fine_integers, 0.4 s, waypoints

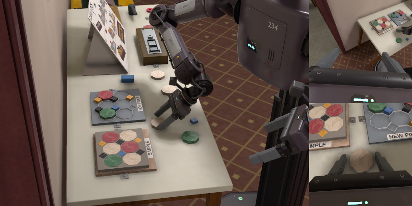R 359 -235 874, 65 -33 -68, -45 -89 0, 71. L 496 371 1248, 37 -64 -68, -86 -51 1, 110. Base. Camera 1148 917 1920, -46 -68 -57, -83 55 0
35852,-23549,87375,26485,-6325,11486,7113,49585,37104,124837,22273,-12522,9676,11000,0,0,0

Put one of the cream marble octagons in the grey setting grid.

35821,-23551,87357,26464,-6339,11474,4913,49594,37104,124830,22263,-12513,9686,11000,-3,-5,1
